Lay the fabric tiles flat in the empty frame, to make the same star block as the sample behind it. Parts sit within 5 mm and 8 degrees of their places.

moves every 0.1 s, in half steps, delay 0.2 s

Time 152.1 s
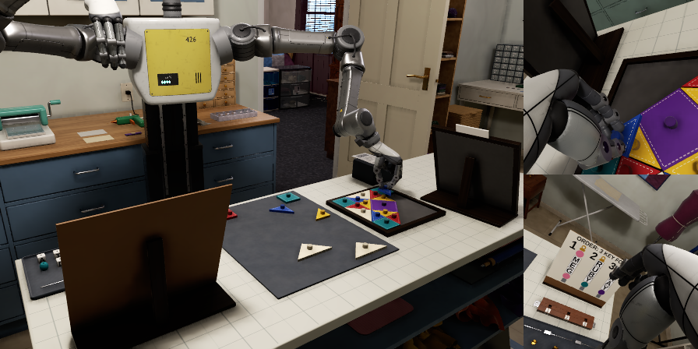C521 R412528506500600500538500408104t509490633i525612635m507613635r489613631e323514525 L604637584499600500402499521006t516462634i526439635m507441635r489454560e575528658

Lt500492498m500504498
Lt500492498
Lt500492498
Lt500492497
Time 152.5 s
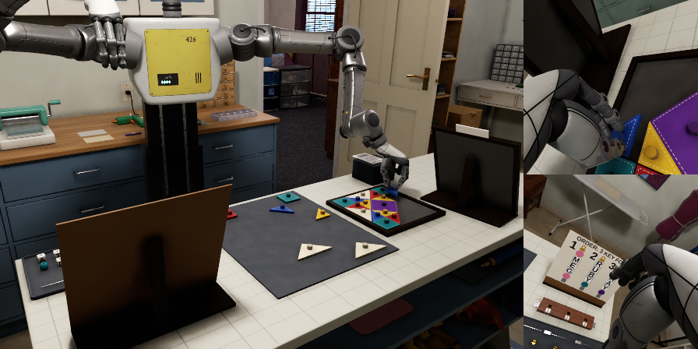C521 R412528506500600500538500408104t509490633i525612635m507613635r489613631e323514525 L609638586500600500402500521006t516462634i526439635m507441635r489454560e575528659

Lt500492497m499503498
Lt500492497
L496496501t500492498
Lt500492498m500503499
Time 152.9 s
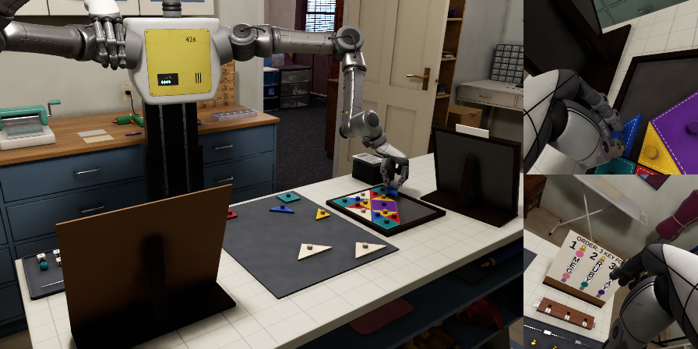C521 R412528506500600500538500408104t509490633i525612635m507613635r489613631e323513525 L608638586500600500402500521006t516462634i526439635m507441635r489454560e575528659

Lt500492498
Lt500492498
Lt500492498
L497504501500498500500t500492498
